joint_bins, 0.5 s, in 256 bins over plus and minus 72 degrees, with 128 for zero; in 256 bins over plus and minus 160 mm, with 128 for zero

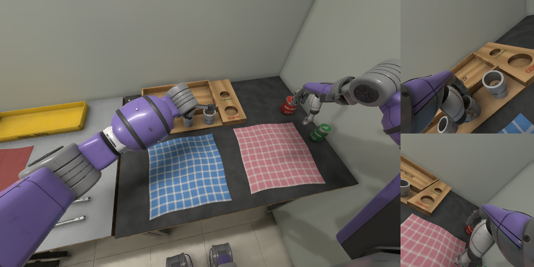R joints 1 66 16 119 49 -64 32, 418 -408 152, 0 0 -100, 99 -15 0, 71, tips 15 4 125, 21 90 126, 4 90 125, -13 90 122. L joints 69 10 -70 81 17 -73 60, 546 -54 56, 0 0 -100, -99 10 0, 31, tips 15 -24 124, 21 -69 125, 3 -70 125, -12 -65 122. Torso joints 479. Base. Head -11 56. Camera 131 -14 557, 55 -11 -83, -20 -98 0

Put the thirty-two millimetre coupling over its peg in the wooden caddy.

156 129 101 107 127 133 126 206 128 126 128 128 130 128 128 130 128 128 131 128 128 128 128 128 128 128 128 92 127 144 132 128 118 130 128 121 130 128 126 128 128 128 128 128 128 128
